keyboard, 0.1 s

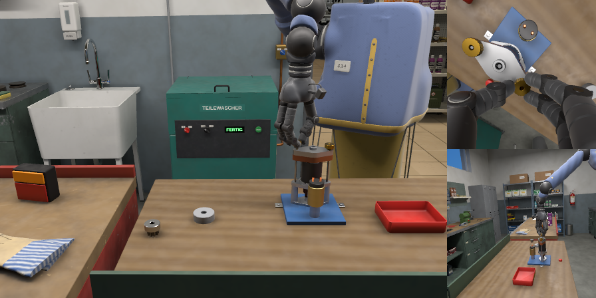R 199 366 1074, 0 100 0, -83 0 -56, 12, tips 0 -21 175, 15 14 177, -15 14 177. Base. Camera 578, -1 34 94, 100 2 0

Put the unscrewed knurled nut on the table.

> x12
